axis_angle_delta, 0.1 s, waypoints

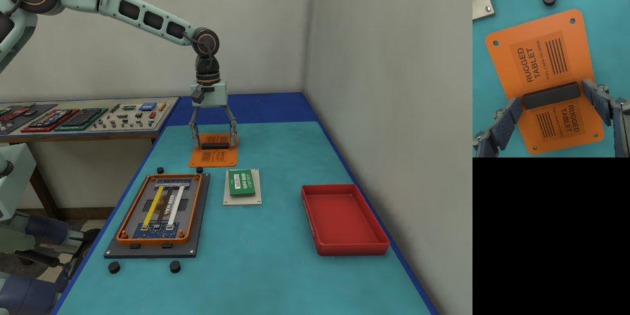R 632 -48 26, 1 0 -100, -92 40 -1, 94. Base. Camera 435 -750 400, 30 80 -52, 93 -38 -4

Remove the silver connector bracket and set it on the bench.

position: -0.9 -0.9 2.9; rotation: -0.99 -0.17 -0.01 0.5
